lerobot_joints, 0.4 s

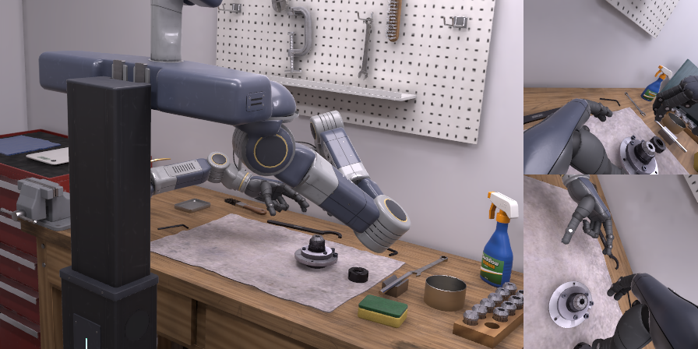R joints 38 58 -67 107 44 -93 11, 485 -128 163, -2 -24 -97, 81 56 -15, 70, tips 15 5 124, 24 89 125, 7 91 126, -10 40 66, -21 39 60. L joints 44 37 -65 79 91 -54 7, 524 20 118, -27 -84 -47, -95 30 0, 93, tips 15 7 124, 24 -101 125, 7 -101 125, -10 -40 66, -22 -39 59. Torso joints 680. Base. Camera -932 -956 677, 78 57 -26, 60 -80 4
{"right_j1.pos": 37.8, "right_j2.pos": 58.3, "right_j3.pos": -67.0, "right_j4.pos": 106.6, "right_j5.pos": 44.4, "right_j6.pos": -93.3, "right_j7.pos": 11.2, "right_grip.pos": 73, "right_thumb_x.pos": 15.0, "right_thumb_y.pos": 5.2, "right_thumb_z.pos": 124.4, "right_index_x.pos": 23.8, "right_index_y.pos": 89.5, "right_index_z.pos": 125.5, "right_middle_x.pos": 6.6, "right_middle_y.pos": 91.3, "right_middle_z.pos": 125.5, "right_ring_x.pos": -9.7, "right_ring_y.pos": 40.3, "right_ring_z.pos": 65.9, "right_little_x.pos": -21.3, "right_little_y.pos": 39.3, "right_little_z.pos": 59.6, "left_j1.pos": 43.9, "left_j2.pos": 37.4, "left_j3.pos": -65.2, "left_j4.pos": 78.8, "left_j5.pos": 91.4, "left_j6.pos": -54.0, "left_j7.pos": 7.1, "left_grip.pos": 97, "left_thumb_x.pos": 15.2, "left_thumb_y.pos": 7.1, "left_thumb_z.pos": 124.3, "left_index_x.pos": 24.0, "left_index_y.pos": -101.1, "left_index_z.pos": 125.4, "left_middle_x.pos": 6.7, "left_middle_y.pos": -101.1, "left_middle_z.pos": 125.1, "left_ring_x.pos": -10.1, "left_ring_y.pos": -40.1, "left_ring_z.pos": 65.9, "left_little_x.pos": -21.6, "left_little_y.pos": -38.7, "left_little_z.pos": 59.5, "t1.pos": 680.4, "forward.pos": 0.0, "left.pos": 0.0, "turn_left.pos": 0.0}

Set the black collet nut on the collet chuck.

{"right_j1.pos": 47.1, "right_j2.pos": 59.5, "right_j3.pos": -60.0, "right_j4.pos": 103.6, "right_j5.pos": 62.4, "right_j6.pos": -92.4, "right_j7.pos": -13.6, "right_grip.pos": 64, "right_thumb_x.pos": 15.0, "right_thumb_y.pos": 9.1, "right_thumb_z.pos": 124.9, "right_index_x.pos": 23.8, "right_index_y.pos": 88.1, "right_index_z.pos": 125.6, "right_middle_x.pos": 6.6, "right_middle_y.pos": 84.0, "right_middle_z.pos": 125.5, "right_ring_x.pos": -9.8, "right_ring_y.pos": 40.7, "right_ring_z.pos": 65.5, "right_little_x.pos": -21.0, "right_little_y.pos": 39.4, "right_little_z.pos": 59.4, "left_j1.pos": 43.9, "left_j2.pos": 37.5, "left_j3.pos": -65.2, "left_j4.pos": 78.8, "left_j5.pos": 91.4, "left_j6.pos": -54.0, "left_j7.pos": 7.1, "left_grip.pos": 97, "left_thumb_x.pos": 15.3, "left_thumb_y.pos": 6.8, "left_thumb_z.pos": 124.3, "left_index_x.pos": 24.0, "left_index_y.pos": -101.1, "left_index_z.pos": 125.4, "left_middle_x.pos": 6.6, "left_middle_y.pos": -101.3, "left_middle_z.pos": 125.1, "left_ring_x.pos": -10.1, "left_ring_y.pos": -40.2, "left_ring_z.pos": 66.0, "left_little_x.pos": -21.3, "left_little_y.pos": -38.6, "left_little_z.pos": 59.4, "t1.pos": 680.3, "forward.pos": 0.0, "left.pos": 0.0, "turn_left.pos": 0.0}
